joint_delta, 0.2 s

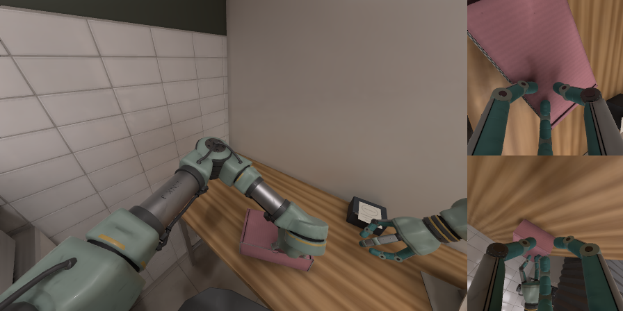R joints 77 58 -81 91 -90 81 -4, 515 -253 944, 3 58 -82, -99 -10 -10, 34, tips 0 -25 146, 22 12 146, -21 12 147. L joints 93 5 -111 114 -149 100 92, 454 -24 897, 42 6 -90, 90 12 43, 29, tips 0 23 147, 20 -10 146, -19 -11 146. Torso joints 373. Base. Camera 108 30 1431, 79 32 -52, 38 -93 0

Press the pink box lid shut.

R501499498498499503501501t500500500i500500500m500500500 L524519525513530504483503t500501500i501497501m498497501 B500500500
